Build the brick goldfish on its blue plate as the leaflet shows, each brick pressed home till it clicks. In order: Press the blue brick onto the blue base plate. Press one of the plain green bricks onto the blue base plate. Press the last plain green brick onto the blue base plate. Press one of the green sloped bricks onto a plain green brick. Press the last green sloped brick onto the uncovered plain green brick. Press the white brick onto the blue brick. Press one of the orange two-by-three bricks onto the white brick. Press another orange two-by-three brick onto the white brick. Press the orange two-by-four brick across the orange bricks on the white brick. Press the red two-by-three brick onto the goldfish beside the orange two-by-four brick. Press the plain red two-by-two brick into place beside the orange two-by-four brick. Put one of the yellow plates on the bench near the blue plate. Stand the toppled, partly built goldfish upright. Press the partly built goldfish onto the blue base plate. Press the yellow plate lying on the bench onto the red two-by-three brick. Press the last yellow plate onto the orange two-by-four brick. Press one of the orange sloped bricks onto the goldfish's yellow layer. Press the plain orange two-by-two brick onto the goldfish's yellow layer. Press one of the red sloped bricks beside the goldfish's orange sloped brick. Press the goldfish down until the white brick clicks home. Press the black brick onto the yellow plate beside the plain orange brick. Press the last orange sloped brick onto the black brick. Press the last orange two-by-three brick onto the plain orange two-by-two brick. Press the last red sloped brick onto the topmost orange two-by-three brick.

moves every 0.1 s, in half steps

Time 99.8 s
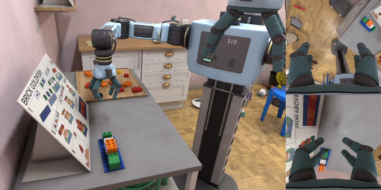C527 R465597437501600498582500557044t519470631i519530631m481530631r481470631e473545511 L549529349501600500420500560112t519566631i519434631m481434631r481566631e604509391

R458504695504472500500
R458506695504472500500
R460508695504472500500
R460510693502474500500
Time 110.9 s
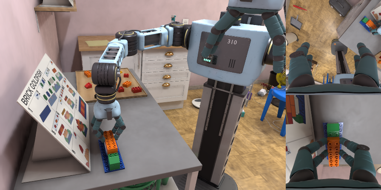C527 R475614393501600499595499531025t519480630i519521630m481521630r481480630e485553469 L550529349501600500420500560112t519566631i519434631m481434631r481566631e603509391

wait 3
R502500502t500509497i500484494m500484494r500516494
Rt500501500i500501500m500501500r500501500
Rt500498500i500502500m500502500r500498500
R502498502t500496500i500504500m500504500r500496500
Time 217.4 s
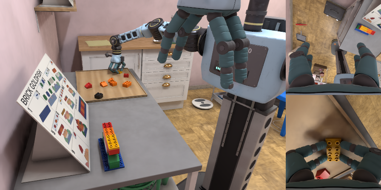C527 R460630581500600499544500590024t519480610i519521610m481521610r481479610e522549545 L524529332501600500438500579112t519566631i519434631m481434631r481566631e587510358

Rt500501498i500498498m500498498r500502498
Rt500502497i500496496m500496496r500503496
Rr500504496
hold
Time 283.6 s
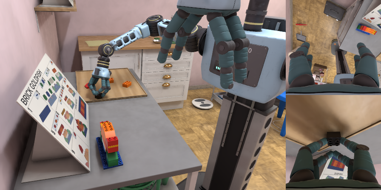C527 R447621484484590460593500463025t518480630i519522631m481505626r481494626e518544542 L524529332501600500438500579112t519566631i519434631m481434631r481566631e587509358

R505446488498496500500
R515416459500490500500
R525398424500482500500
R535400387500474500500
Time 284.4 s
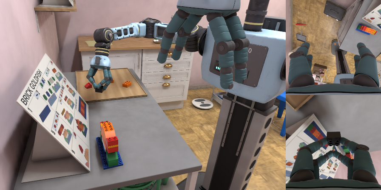C527 R456598454494590457599500487025t518481630i519522631m481505626r481494626e511547536 L524529332501600500438501579112t519566631i519434631m481434631r481566631e587509358

R554458329498460500500
R555464325498460500500
R555470325498458500500e425538372
R555476325498458500500e432528358
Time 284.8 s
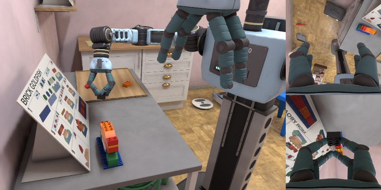C527 R463592427504590456600500509025t518481630i519522631m481505626r481494626e499555520 L524529332501600500438501579112t519566631i519434631m481434631r481566631e587509358

R556484327499460502500
R553492340499462502500
R547500358499466502500
R536510391499474502500
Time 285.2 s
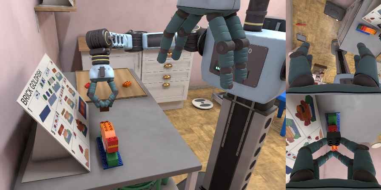C527 R471591402513590458596500529025t518481630i519522631m481505626r481494626e491558498 L524529331501600500438500579112t519566631i519434631m481434631r481566631e587509358

R527516424498482500500
R517514457
hold
Rt500521493i500466483r500514492
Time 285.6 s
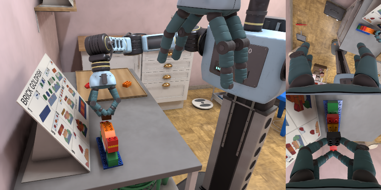C527 R473593395515590459594500535025t518480630i519522631m481505626r481494626e490559489 L524529331501600500438500579112t519566631i519434631m481434631r481566631e587509358

hold
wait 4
R502500501
hold
R502500501
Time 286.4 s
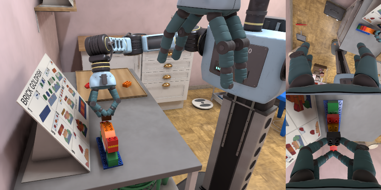C527 R473594395515590458594500535025t518480631i519521631m481505626r481494626e490559489 L524529332501600500438500579112t519566631i519434631m481434631r481566631e587509358

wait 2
R500504502502500500500
R500510502504498499500
R500520502
R502526500
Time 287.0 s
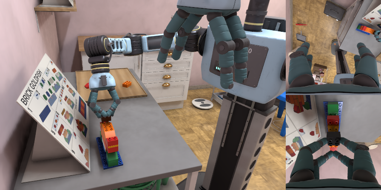C527 R473595395516590460594499535025t518480631i519521631m481505626r481494626e490560489 L524529332501600500438500579112t519566631i519434631m481434631r481566631e587509358

R502526500
R502524500
R502516500
R502512500
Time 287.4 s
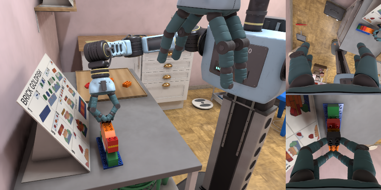C527 R473599395516590460594499535025t518480631i519521631m481505626r481494626e490561489 L524529332501600500438500579112t519566631i519434631m481434631r481566631e587509358

R504508499
R504508499
R505512497
R504520493
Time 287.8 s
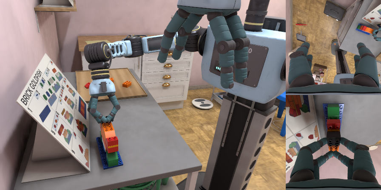C527 R473600395515590460594500535025t518480631i519521631m481505626r481494626e490561489 L524529332500600500438500579112t519566631i519434631m481434631r481566631e587509358

R506524490
R505526488
R505528488t500522490i500467484
R504526491
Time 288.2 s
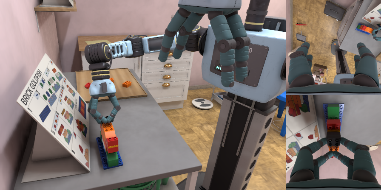C527 R473600395515590460594500535025t518480631i519521631m481505626r481494626e490562487 L525529332500600500438500579112t519566631i519434631m481434631r481566631e587509358

R503518495
R504510499
R502504501
R502502501
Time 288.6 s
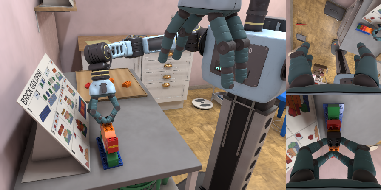C527 R473600395515591460594500535025t518481630i519522631m481505626r481494626e490562487 L524529332500600500438500579112t519566631i519434631m481434631r481566631e587510358

hold
hold
hold
R504504499502500501500
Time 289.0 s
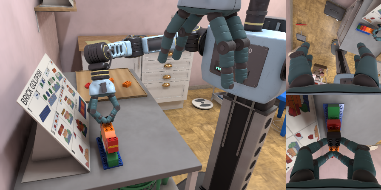C527 R473600395516590460594499535025t518481630i519522631m481505626r481494626e490562488 L524529332501600500438500579112t519566631i519434631m481434631r481566631e587509358

R505508497
R504516493
R505524488
R507530486
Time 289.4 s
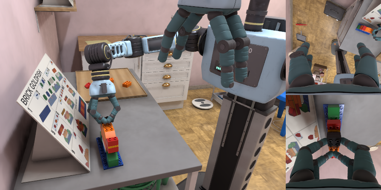C527 R473601394515591461594500535025t518481630i519522631m481505626r481494626e490561487 L524529332500600500438500579112t519566631i519434631m481434631r481566631e587509358

R507534486
R505534486
hold
R503514495
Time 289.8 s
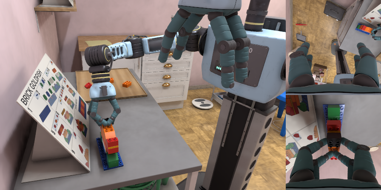C527 R473602393514591462594500535025t518481629i519522631m481505626r481495625e491562486 L525529332500600500438500579112t519566631i519434631m481434631r481566631e586509358

R502504501
R503498503
R501496506
R503496505
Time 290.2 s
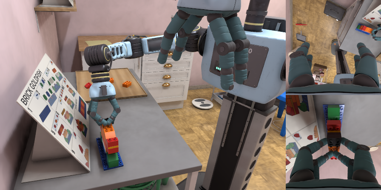C527 R473602394515591462594499535025t518481629i519522631m481505626r481494626e490562486 L524529331501600500438500579112t519566631i519434631m481434631r481566631e587509358

hold
R503496503
hold
hold
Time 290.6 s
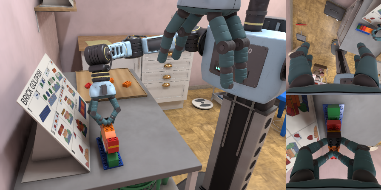C527 R473601394515591461594499535025t518481629i519523631m481505626r481494626e490562487 L524529332501600500438500579112t519566631i519434631m481434631r481566631e587509358

hold
Rt500516494i500473489m500489494r500511494
Rt500505498i500490497m500496498r500504498
R502496501t500499500i500501500m500501500r500499500
R502494501t500497500i500503500m500503500r500497500
R502486501t500496500i500505500m500505500r500495500
R502476501t500489501i500509500m500517503r500484503
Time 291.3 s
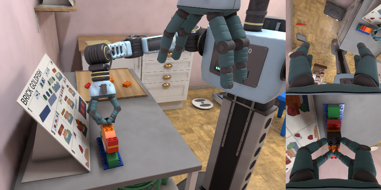C527 R473601394515591461594499535032t518478630i519526631m481508626r481491626e490562487 L524529332501600500438500579112t519566631i519434631m481434631r481566631e587509358

R503450512502498500500t500491501i500506500m500518504r500482504
R501428529502492501500t500495501i500502500m500516504r500484504
R497424575502478501500m500510502r500490502
R493436619502464501500m500506501r500494501
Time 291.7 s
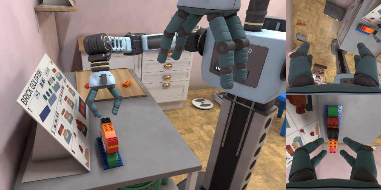C527 R473592398516591462592500538045t518470631i519531631m481526630r481473630e490558489 L524529331501600500438500579112t519566631i519434631m481434631r481566631e587509358

R488458659504452501500
R486478678504446501500
R486496686504444501500
R487506688505444503500
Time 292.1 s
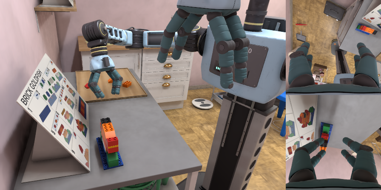C527 R471587423523592469580501560044t518470631i519531631m481529631r481471631e493556506 L524529332501600500438500579112t519566631i519434631m481434631r481566631e587509358

R487514688505444503500
R489518690505442503500
R487524690505442503500
R487528690505442503500
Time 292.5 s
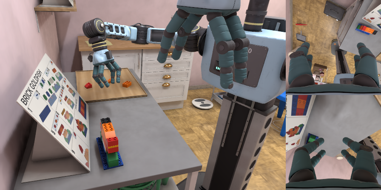C527 R468590452529593478559501581044t518470631i519531631m481529631r481470631e500553523 L524529332501600500438500579112t519566631i519434631m481434631r481566631e587509358

R487530688505444503500
R487534688505444503500
R487536688503444503500
R487538690503444505500
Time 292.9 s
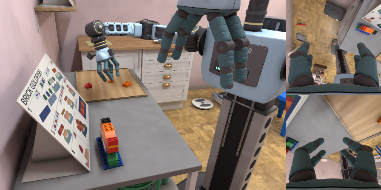C527 R465595481532594488533501594044t518470631i519531631m481529631r481470631e509549534 L524529332501600500438500579112t519566631i519434631m481434631r481566631e587509358

R485540690503444505500
R485544690503444505500
R485546689503444505500e536484529
R484550685503446505500
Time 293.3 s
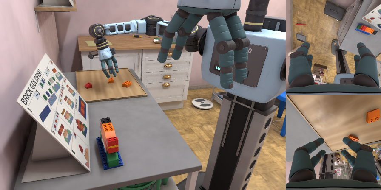C527 R463602510532595498504501600044t518470631i519531631m481529631r481470631e516544540 L524529332500600500438500579112t519566631i519434631m481434631r481566631e587509358

R485550672501450506500
R489550653501454504500
R492544621501464504500
R495538585503474503500
